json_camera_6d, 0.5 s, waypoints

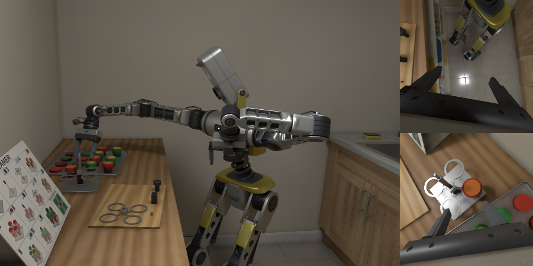R -524 101 1546, -17 96 -20, -94 -10 31, 74. L 103 107 1248, 2 78 63, 99 7 -12, 110. Base. Camera 607, 4 -97 -24
{"right": {"position": [-0.524, 0.101, 1.546], "rotation": [-0.279, -0.242, -0.929, -0.945, -0.103, 0.310], "gripper": 0.074}, "left": {"position": [0.103, 0.107, 1.248], "rotation": [0.143, -0.624, 0.768, 0.990, 0.073, -0.125], "gripper": 0.110}, "base": [0.000, 0.000, 0.000]}

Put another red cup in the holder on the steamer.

{"right": {"position": [-0.447, 0.091, 1.632], "rotation": [-0.645, -0.200, -0.738, -0.713, -0.191, 0.675], "gripper": 0.074}, "left": {"position": [0.103, 0.107, 1.248], "rotation": [0.143, -0.623, 0.769, 0.990, 0.073, -0.125], "gripper": 0.110}, "base": [0.000, 0.000, 0.000]}
